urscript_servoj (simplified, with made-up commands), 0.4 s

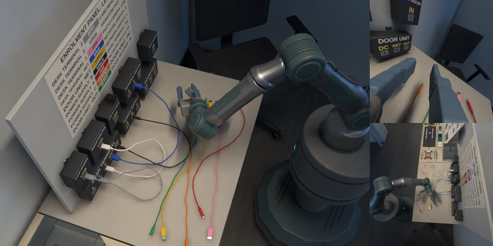R joints -42 37 102 105 -76 135, 593 189 123, 60 -72 -35, -75 -66 5, 36. Torso joints 23. Base. Camera 117 1003 1254, 30 -48 -82, -86 -52 -1
servoj([-0.7265, 0.6469, 1.7845, 1.8269, -1.3196, 2.3500])
rq_move(154)
set_torso([0.023])
set_base([0.000, 0.000, 0.0000])

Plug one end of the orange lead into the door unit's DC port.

servoj([-0.7025, 0.8301, 1.6307, 1.9652, -1.4405, 2.3487])
